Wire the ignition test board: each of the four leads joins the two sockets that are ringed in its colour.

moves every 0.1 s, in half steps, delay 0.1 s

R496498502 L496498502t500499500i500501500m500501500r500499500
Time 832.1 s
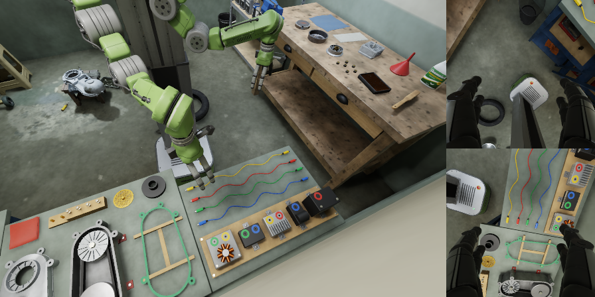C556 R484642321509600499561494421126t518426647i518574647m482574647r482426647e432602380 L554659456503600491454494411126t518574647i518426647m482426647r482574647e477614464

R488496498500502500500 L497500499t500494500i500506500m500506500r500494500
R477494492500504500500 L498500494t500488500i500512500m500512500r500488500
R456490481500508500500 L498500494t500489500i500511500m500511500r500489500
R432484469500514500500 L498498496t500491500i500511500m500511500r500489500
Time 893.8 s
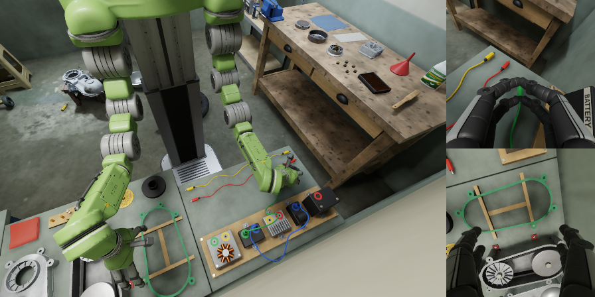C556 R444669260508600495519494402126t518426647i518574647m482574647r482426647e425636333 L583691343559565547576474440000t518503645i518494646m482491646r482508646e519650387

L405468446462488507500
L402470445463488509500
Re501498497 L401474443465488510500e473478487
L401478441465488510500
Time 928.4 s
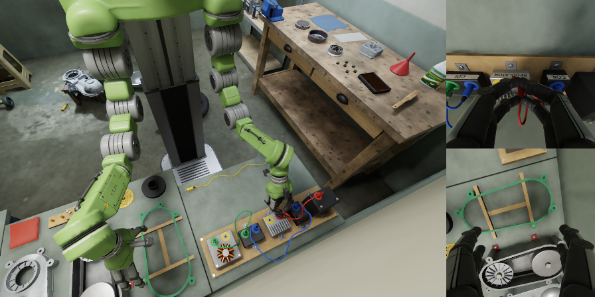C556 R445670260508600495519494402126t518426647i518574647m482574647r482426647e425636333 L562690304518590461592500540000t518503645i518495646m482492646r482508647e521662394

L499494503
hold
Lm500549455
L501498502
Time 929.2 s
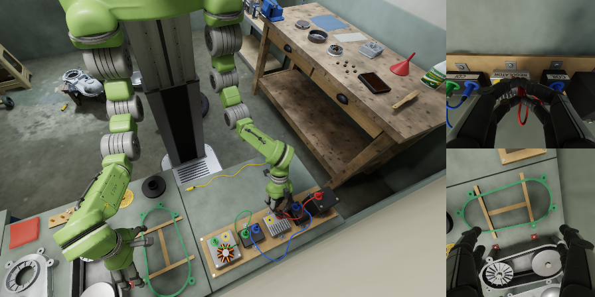C556 R444669260508600495519494402126t518426647i518574647m482574647r482426647e425636333 L562690304518590460592500540000t518503645i518495646m482492646r482508647e521661394

L500518504
L499512503t500466474i500547457m500549456
L501508502t500476483i500537471m500540470r500460470
L501502502t500496496i500513492m500515491r500484491
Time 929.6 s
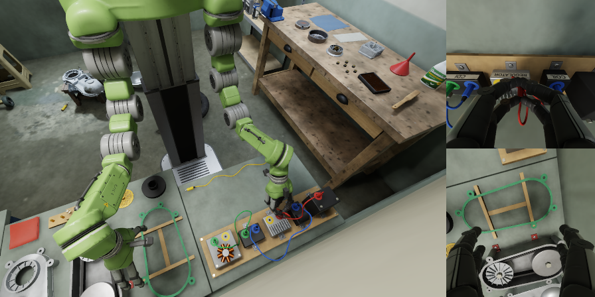C556 R444669260508600495519494402126t518426647i518574647m482574647r482426647e425636333 L561690304518590460592500540000t518503645i518495646m482492646r482508647e521662395

Lt500511501i500492500m500494499r500505499
L499500503t500506502i500495501m500497500r500502500
L498490505t500509502i500489502m500491501r500508501
L496480510t500508501i500488502m500489501r500511501
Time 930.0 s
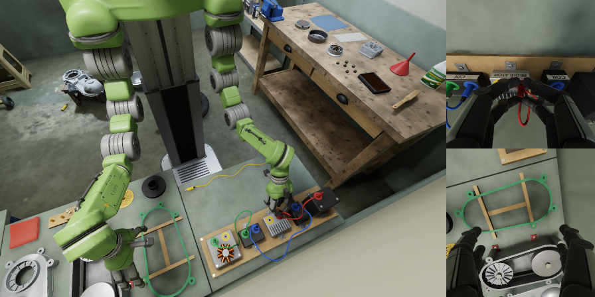C556 R445669260508600495519494402126t518426647i518574647m482574647r482426647e425636333 L562691304517591461592500540003t518511646i518492645m482489645r482511646e521661394

L492470516500496504500i500491501m500492501
L489466520497492510500t500501500i500498500m500499500r500502500
L481468523495488519500t500505500i500495500m500496500r500504500
L473472524495482530500
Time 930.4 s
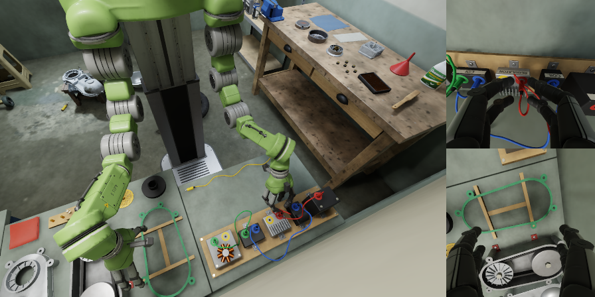C556 R444669260508600495519494402126t518426647i518574647m482574647r482426647e425636333 L559684307514591460590505544020t518518647i518482647m482481647r482520647e521660395

L461480527494474539500
L450488527493470546500
L437494526496468549500
L427496523499468552500
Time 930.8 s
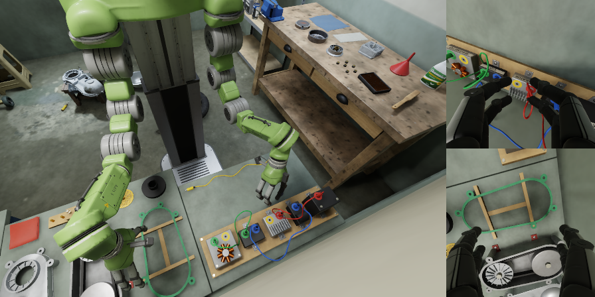C556 R445669260508600495519494402126t518426647i518574647m482574647r482426647e425636333 L550680312496590457574532559029t518523647i518477647m482477647r482523647e520658400

L420500521502470553500
L413502520504470552500
L407506520507470553500
L404508519509472555500e477510533
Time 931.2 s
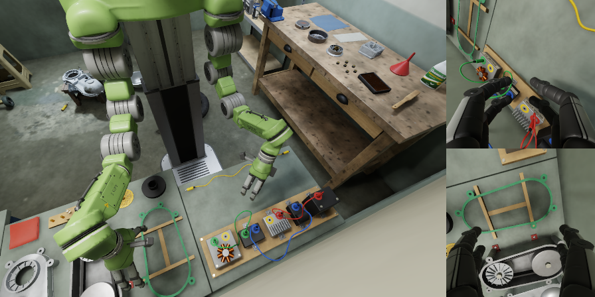C556 R444669260508600495519494402126t518426647i518574647m482574647r482426647e425636333 L531680316473585455542553574029t518523647i518477647m482477647r482523647e517658407

L404510519513474553500e480514530
L404514519515476552500
L404518519517476553500
L407520520519478553500
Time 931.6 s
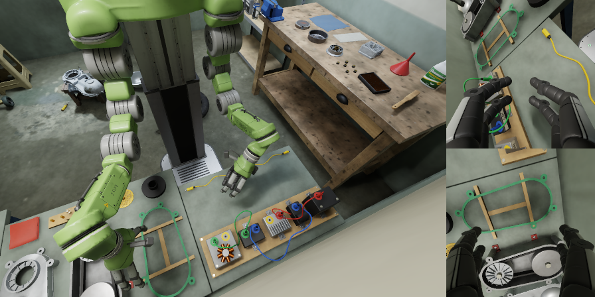C556 R444669260508600495519494402126t518426647i518574647m482574647r482426647e425636333 L510682320451574455505554584029t518523647i518477647m482477647r482523647e512660414

L410520523524480553500
L415522524525482552500
L424524524527484552500
L433526527527486550500
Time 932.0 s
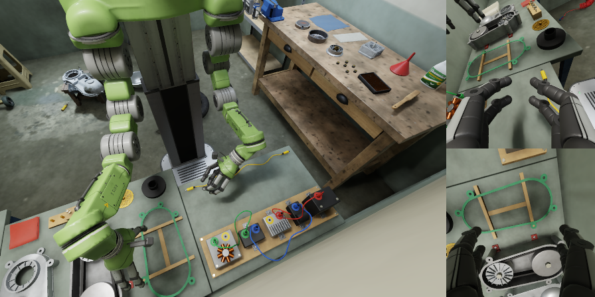C556 R444669260508600495519494402126t518426647i518574647m482574647r482426647e425636333 L490687325432560458474534590029t518523647i518477647m482477647r482523647e508662422

L448524525527488545500
L458524524525490540500
L471516518518494527500
L484510513511496517500
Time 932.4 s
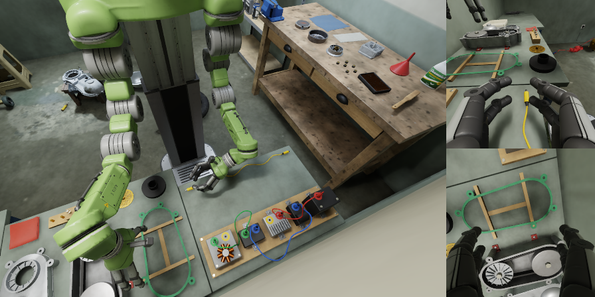C556 R444669260508600495519494402126t518426647i518574647m482574647r482426647e425636333 L479691329419544461460505591029t518523647i518477647m482477647r482523647e506664427

L495506509506498509500
L500502504
hold
hold
L498504501t500495500i500505500m500505500r500495500
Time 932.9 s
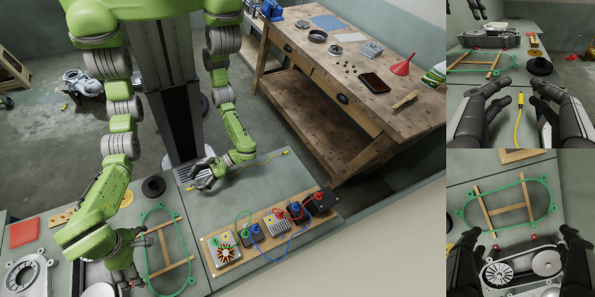C556 R444669260508600495519494402126t518426647i518574647m482574647r482426647e425636333 L478692331417541462458500591029t518523647i518477647m482477647r482523647e505664428

L496512502500502500500
L494524502t500498500i500502500m500502500r500498500
L495532504t500492497i500512496m500511496r500488496
L495534504t500499500i500502500m500502500r500498500
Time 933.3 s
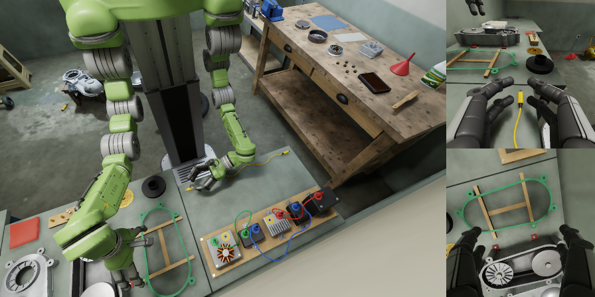C556 R444669260508600495519494402126t518426647i518574647m482574647r482426647e425636333 L477696331416541463459500591021t518518647i518481647m482481646r482519647e505665427

L497528503m500500501
L497522503
L499514503
Li500499500
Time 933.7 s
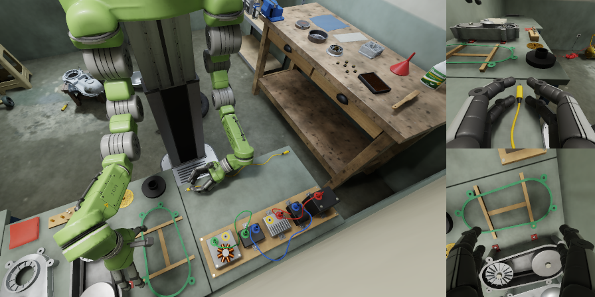C556 R444669260508600495519494402126t518426647i518574647m482574647r482426647e425636333 L476702331417541463459500591017t518517647i518484647m482483647r482517647e505666427

L501500502
Lt500497500i500503500m500503500r500497500
Lt500495500i500505500m500505500r500495500
L499500503t500495500i500505500m500505500r500495500
Lt500495500i500505500m500505500r500495500
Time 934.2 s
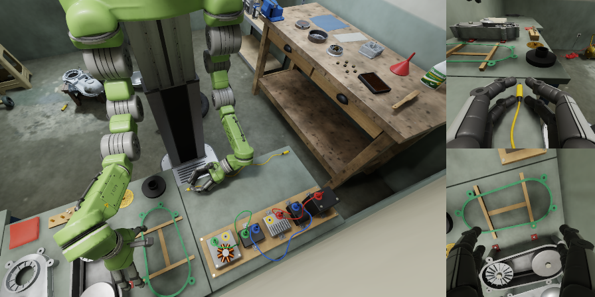C556 R444669260508600495519494402126t518426647i518574647m482574647r482426647e425636333 L476703331417541463459500591011t518514647i518486647m482486647r482514647e505666427

Lt500495500i500505500m500505500r500495500
L501500502500502500500t500495500i500505500m500506500r500495500
Lt500495500i500506500m500501500r500497500
Lt500497499i500505498m500507497r500494497
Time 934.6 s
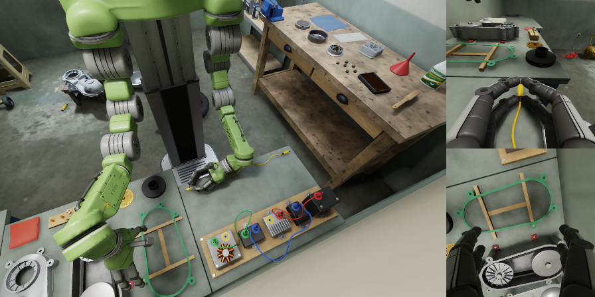C556 R444669260508600495519494402126t518426647i518574647m482574647r482426647e425636333 L476703331416541463460500592000t518507647i518492647m482490648r482510648e505666427

Lt500486492i500521488m500524487r500476487
Lt500481488i500528482m500531481r500470481
Lt500479488i500530481m500534480r500467480
Lt500468477i500543463m500547461r500454462
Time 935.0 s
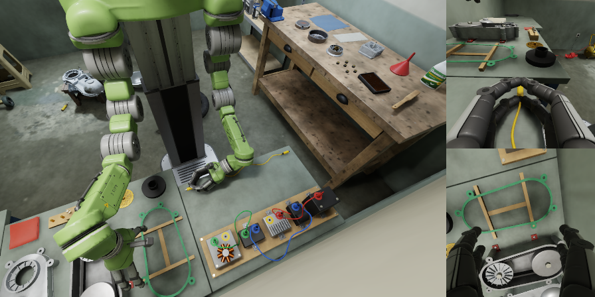C556 R444669260508600495519494402126t518426647i518574647m482574647r482426647e425636333 L476703331416541463460500592000t518505645i518495645m482491646r482508646e505666427

Lt500466473i500546457m500550455r500451456
Lt500466474i500546458m500549456
Lt500467474
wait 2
L502494495495500493500
L504488488488502487500
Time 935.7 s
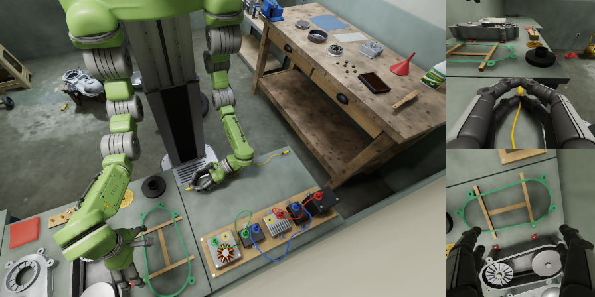C556 R444669260508600495519494402126t518426647i518574647m482574647r482426647e425636333 L476703331417541463460500592000t518503645i518495645m482492646r482508646e505666427

L510478477481506480500
L514468466475510469500
L520460458471512460500
L522458454469514454500
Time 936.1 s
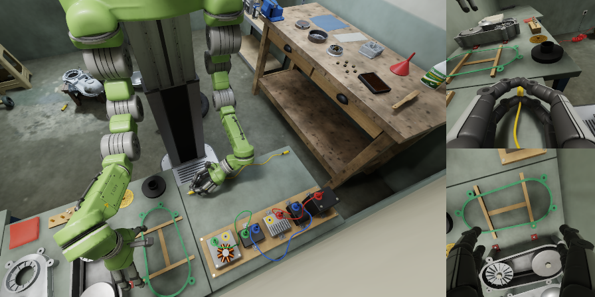C556 R444669260508600495519494402126t518426647i518574647m482574647r482426647e425636333 L479698325423550461467522592000t518503645i518495645m482492646r482508646e506666424

L525458451468518453500
L528460452469520450500
L529462454471522449500
L530464456473522450500
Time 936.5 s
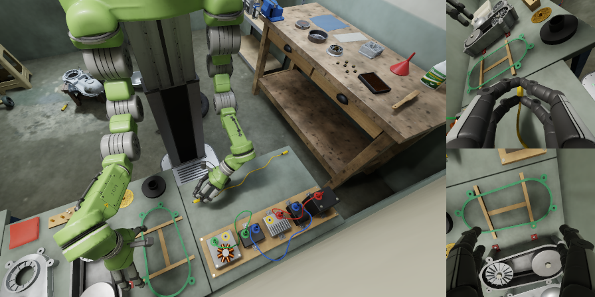C556 R444669260508600495519494402126t518426647i518574647m482574647r482426647e425636333 L484691315436564457489548587000t518503645i518495645m482492646r482508646e507663416

L530466458478524451500
L532466457480526450500
L533470459482528449500
L532474461484530450500
